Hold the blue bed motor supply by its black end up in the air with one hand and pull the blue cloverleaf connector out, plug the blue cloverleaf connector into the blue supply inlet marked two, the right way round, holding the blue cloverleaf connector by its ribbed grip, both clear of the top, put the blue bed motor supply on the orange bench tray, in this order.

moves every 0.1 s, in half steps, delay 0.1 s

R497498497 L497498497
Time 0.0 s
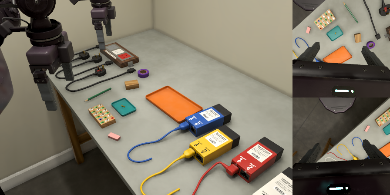C536 R447591380500600500508500600110e416495310 L458603479500600500508500600110e386514493

L498498499
L503498500500502497500
R498500499 L509500502497504495500
L516502506495506493500e501520517
L522502511495510490500e502530523
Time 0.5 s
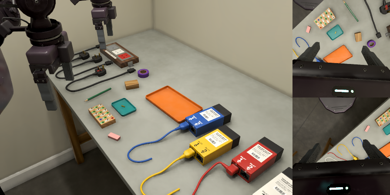C536 R447591380500600500508500600110e416495310 L460603479502600498510502599110e386516494

L530506515492514488500e502536525
L537508516492516485500e502542528
L543510518492518482500e505550531
L546514521493520481500e508558531
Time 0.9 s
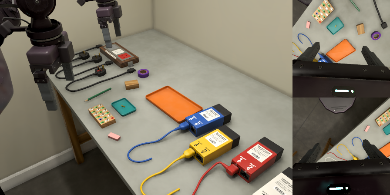C536 R447591380500600500508500600110e416495310 L468605483511599491521506598110e386526500

L550520522494522479500e514564530
L554528520494524479500e519570530
L559534517497528479500e526576528
L562542514500530479500e533580523
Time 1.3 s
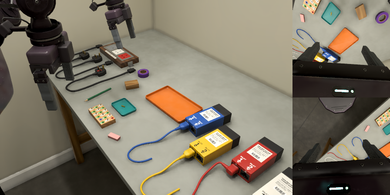C536 R447591380500600500508500600110e416495310 L480611488524596482540507592110e390541507

L564548508501532480500e540584518
L568554498504536480500e551588512
L570558486507540480500
L572562475510542482500
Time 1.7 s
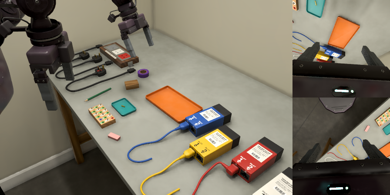C536 R447591380500600500508500600110e416495310 L495623489532591476563498577110e400559509

L574564463514544483500e573574486
L576562452517548483500e580562477
L576556442520550486500e584556467
L573554433522552487500e589550458
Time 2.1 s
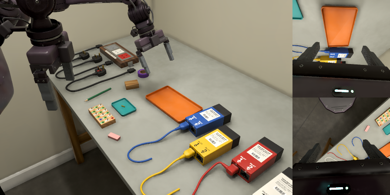C536 R447591380500600500508500600110e416495310 L512637481534590473585483549110e417574504

L571544426526554485500e586538452
L569534422530556486500e588528444
L565526421532556488500e587518438
L561516423533556489500
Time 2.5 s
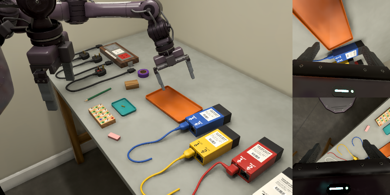C536 R447591380500600500508500600110e416495310 L528647464532592477595469505110e436580492

L558506429536556489500
L555498439538554490500
L552490452540550490500
L548482465542548491500
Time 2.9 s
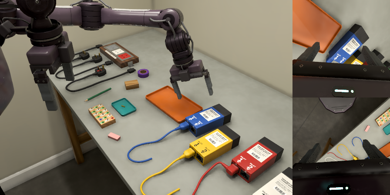C536 R447591380500600500508500600110e416495310 L542649450531594490584467457110e451578478

L545476475543544492500
L541470483541538493500
L536466489536532494500
L531464492532528496500
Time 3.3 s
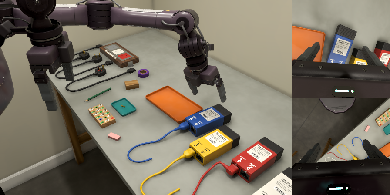C536 R447591380500600500508500600110e416495310 L552644445536593508563482424110e459572466

L525466492528522495500
L518472494524516497500
L511478496517512499500
L505486497508508499500
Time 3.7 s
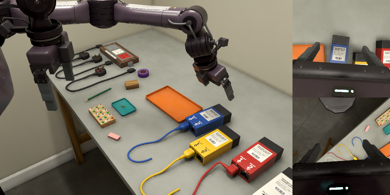C536 R447591380500600500508500600110e416495310 L558637444540589521549498413110e462568460

L501492498504502498500
hold
hold
hold
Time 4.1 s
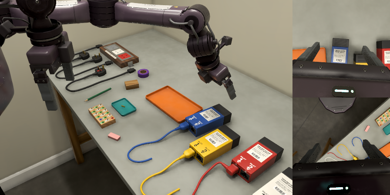C536 R447591380500600500508500600110e416495310 L559636444541588523548500412110e462568459

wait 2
L494496498
L493496496
L494496498
hold
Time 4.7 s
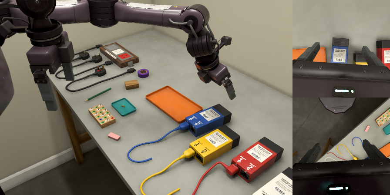C536 R447591380500600500508500600110e416495310 L558636444541588523548500412110e462568460

hold
R497500497
R497508497e502510501 L497508497e502516491
R497524497e502526501 L497524497e502532491
R497540497e504540501 L496538499e502542491
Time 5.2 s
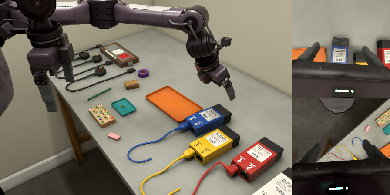C536 R447594380500600500508500600110e416498310 L558639444541588522548500412110e462571459

R498548499e507544504 L498546499e502546491
R498550499e507544504 L498548499e502546491
R497544497e506542502 L497542497e502544491
R496536499e502540501 L496534499e502540494
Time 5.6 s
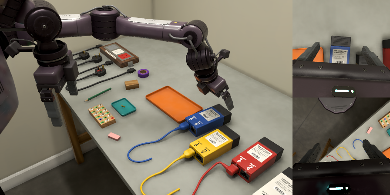C536 R447604379500600500508500600110e417507310 L558649444541588523548500412110e462581459

R496526499e497538500 L494526498e502536494
R497514497e496526499 L496512499e504522493
hold
hold
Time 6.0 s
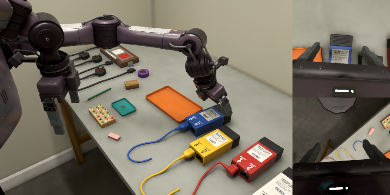C536 R447608380500600500508500600110e415513310 L558653444541588523548500412110e462586460

hold
hold
L502510501500500500480
L509522505
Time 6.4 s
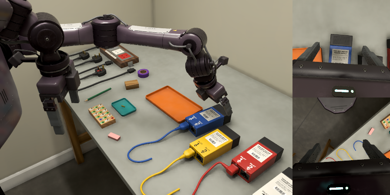C536 R447608379500600500508500600110e416513310 L558654444541588522548500412110e462586459

L516538509
L521550513
L521552513
L519544511
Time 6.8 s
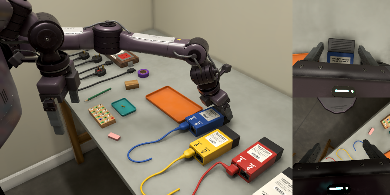C536 R447608379500600500508500600110e416513310 L564665447541588522548500412090e464590451

L513534506
L507520504
hold
L494498500500500500500
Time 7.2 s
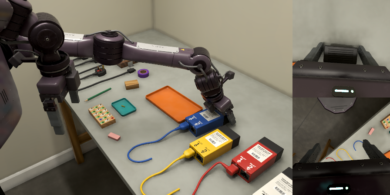C536 R447608379500600500508500600110e416513310 L567670448541588522548500412090e465592442

hold
L491498498500500500460
L491498498500500500460
L493496499500500500460
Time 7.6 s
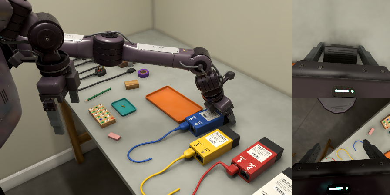C536 R447608379500600500508500600110e416513310 L567670448541589522548500412090e465592441

hold
L491496498
L490496499501500498460
L491498498501500498490
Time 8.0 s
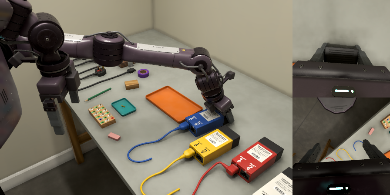C536 R447608379500600500508500600110e416513310 L567670448541589522548500412070e465592442

L493498499500500500490
L493498499500500500490
hold
L493498499
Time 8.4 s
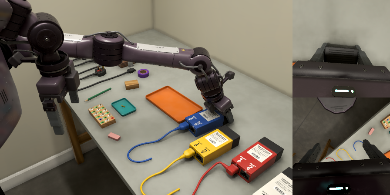C536 R447608379500600500508500600110e416513310 L567670448541589522548500412070e465592441

hold
hold
hold
hold
Re508506499
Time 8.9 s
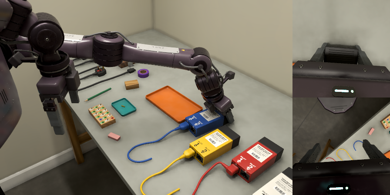C536 R447608379500600500508500600110e416513310 L567670448541589522548500412070e465592440

Re521512494
Re529516493 L490498499500500500500
R502500501501500498478e527516497 L491492498
R509502502500500497500e517510504 L491478498
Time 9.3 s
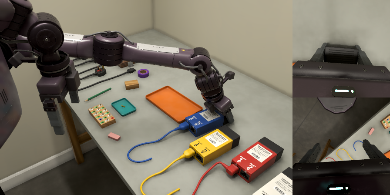C536 R447608380500600500508500600110e420516309 L567670448541588522548500412070e465592442

R517506504500500494500e511504515 L490454494
R530514508499500492500e508498525 L488426490
R543520511499500489500e504496535 L484406479499502502500
R556522514499500483500 L480396465499506502500
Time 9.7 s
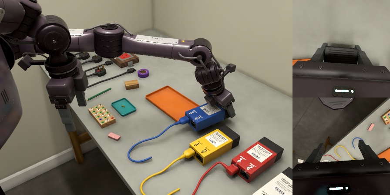C536 R454612382506600499508500600088e421515314 L566657446542588522547500412070e465586450

R567526518500500479500 L473406443499510502500
R572528517500500476500 L468428417499514502500
R572528517498500475500 L462454397500520503500
R574528518499500473500 L460474387500528503500
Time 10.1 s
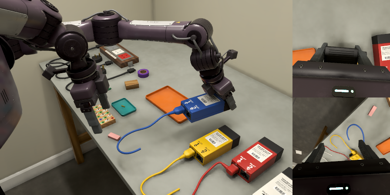C536 R470618386522597498508501600088e425517324 L560642429544588518537500407070e464580453

R574528518499500473500 L460488384499532502500
R571526519500500476500 L460496384499534502500
R564524518500498479500 L460498387500534503500
R556520514498498480500e527528533 L462496394499532504500
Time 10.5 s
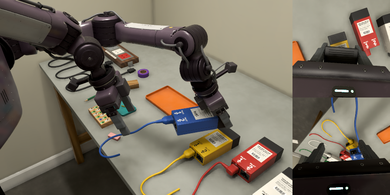C536 R487624390539592497508500600088e429521334 L552641405547588506512500401070e465581450

R546518511500500484500 L466494408497528503500
R536514510501500490500 L470494424499522502500
R528510508500500494500 L476496445500516503500
R517506504 L482496463500512503500
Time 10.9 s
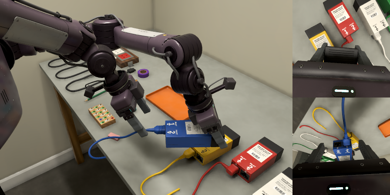C536 R496628393546589496508500600088e433526339 L546641388547588498495500400070e466581446

R509502502 L488496480
R500500500501500498500 L493496489
hold
hold
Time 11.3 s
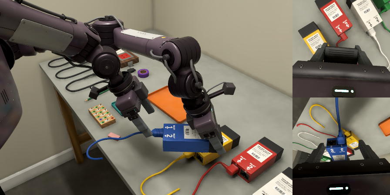C536 R497628393547588497508500600088e433526339 L545641385547588496492500400070e466582445

hold
L494494500500500503500
hold
R495498496 L496496499
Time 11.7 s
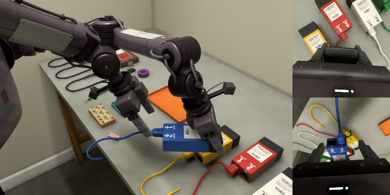C536 R497628393547588497508500600088e433526339 L545641385547588496492500400070e466581445

hold
L496496499
R496498499
hold
R497498497500500500460
R507508498500500500460
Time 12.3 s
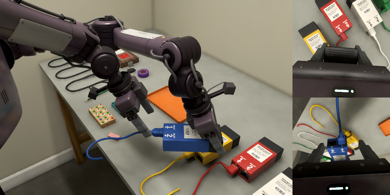C536 R497628393547588497508500600088e433526339 L545641385547588496492500400070e466582445

R518520497500500500460e523526504
R524534497498500499500e537540503
R527542497498500499462e536542507
R518538497
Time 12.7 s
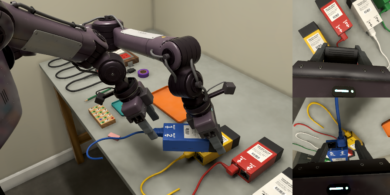C536 R502635393547588496508501600055e439533340 L545641385547588496493500400070e466581445

R504528498
R497514497
hold
hold
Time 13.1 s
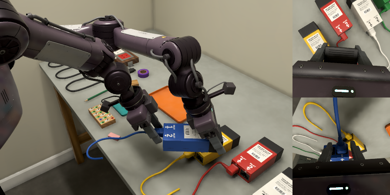C536 R503639393547588496508501600046e441535341 L545641385547588496492500400070e466581445

R498498499501500498460
R498498499501500498460
R497498497500500500469
hold
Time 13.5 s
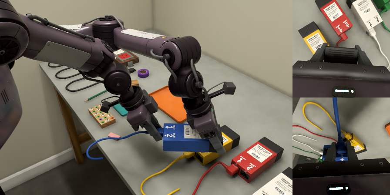C536 R504639393547588496508500600025e441535341 L545641385547588496493500400070e466581445

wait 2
R490498499
R484498500
R479498500500500503500
R473498501
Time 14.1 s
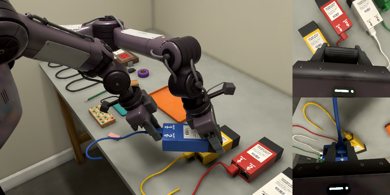C536 R503639393548588496508500600025e440535341 L545641385546589496493500400070e466581444

R469500502 L504494498500502500500
R468500504
R475500502500500500500
R487498497
